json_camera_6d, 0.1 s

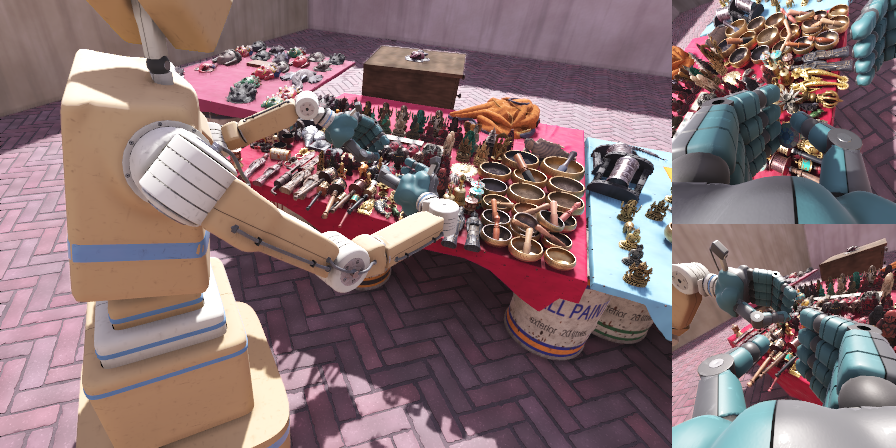R 179 -149 1214, -31 -50 81, 89 14 44, 42, tips 0 -36 180, 43 32 183, 14 32 183, -14 32 183, -43 32 183. L 126 -244 1346, 81 45 38, -16 79 -60, 13, tips 0 23 179, 43 -16 183, 14 -16 183, -14 -16 183, -43 -16 183. Camera 1207, 4 -82 -57
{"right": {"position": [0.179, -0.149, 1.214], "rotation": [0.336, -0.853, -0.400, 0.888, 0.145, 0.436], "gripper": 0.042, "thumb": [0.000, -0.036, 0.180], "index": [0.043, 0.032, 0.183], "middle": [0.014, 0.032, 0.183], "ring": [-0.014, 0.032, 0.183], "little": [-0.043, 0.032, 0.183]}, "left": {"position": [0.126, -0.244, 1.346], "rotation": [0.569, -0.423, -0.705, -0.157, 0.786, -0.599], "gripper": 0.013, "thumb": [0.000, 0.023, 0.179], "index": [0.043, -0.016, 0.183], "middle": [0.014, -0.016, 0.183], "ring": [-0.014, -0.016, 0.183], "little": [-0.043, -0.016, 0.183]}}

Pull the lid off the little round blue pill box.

{"right": {"position": [0.174, -0.157, 1.227], "rotation": [0.335, -0.853, -0.399, 0.890, 0.147, 0.433], "gripper": 0.042, "thumb": [0.000, -0.035, 0.180], "index": [0.043, 0.032, 0.183], "middle": [0.014, 0.032, 0.183], "ring": [-0.014, 0.032, 0.183], "little": [-0.043, 0.032, 0.183]}, "left": {"position": [0.140, -0.236, 1.297], "rotation": [0.539, -0.556, -0.633, -0.006, 0.749, -0.662], "gripper": 0.000, "thumb": [0.000, 0.014, 0.176], "index": [0.043, -0.011, 0.182], "middle": [0.014, -0.011, 0.182], "ring": [-0.014, -0.011, 0.182], "little": [-0.043, -0.012, 0.182]}}
